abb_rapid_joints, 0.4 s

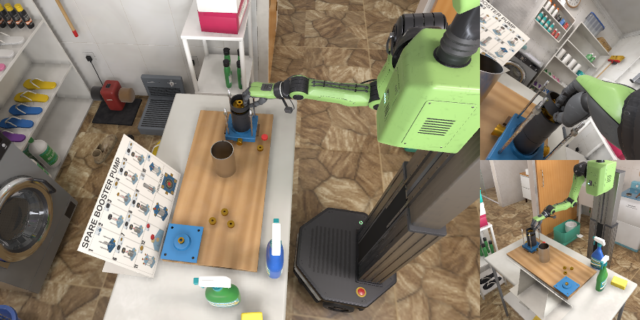R joints -7 19 106 -35 15, 531 -271 196, 48 -11 -87, 88 -3 48, 2, tips 15 38 124, 23 56 125, 6 55 125, -10 43 55. Torso joints 911. Base. Camera 336 593 1169, 16 -52 -84, -98 -19 -7
MoveAbsJ [-6.8,18.8,106.5,-34.7,15.4], vmax, fine, tool0;
g_MoveTo 2.5;
Set_thumb [15.4,37.7,124.0];
Set_index [23.5,55.7,124.6];
Set_middle [6.4,54.8,125.4];
Set_ring [-10.0,43.1,55.5];
Set_torso [910.9];
Set_base [0.0,0.0,0.0];

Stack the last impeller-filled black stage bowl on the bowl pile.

MoveAbsJ [-6.8,18.4,105.0,-33.2,15.1], vmax, fine, tool0;
g_MoveTo 0.0;
Set_thumb [15.6,47.9,120.8];
Set_index [22.1,51.4,122.6];
Set_middle [5.8,48.3,122.4];
Set_ring [-9.9,43.2,56.3];
Set_base [0.1,0.0,0.0];
